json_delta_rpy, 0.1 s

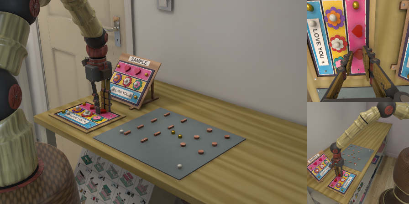R 393 610 26, 0 1 -100, 89 45 1, 25. Base. Camera 83 -966 716, 29 87 -39, 95 -32 -3

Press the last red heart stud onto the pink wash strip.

{"arm": {"position": {"x": 0.0, "y": 0.0, "z": -3.6}, "grip": 0.00}}
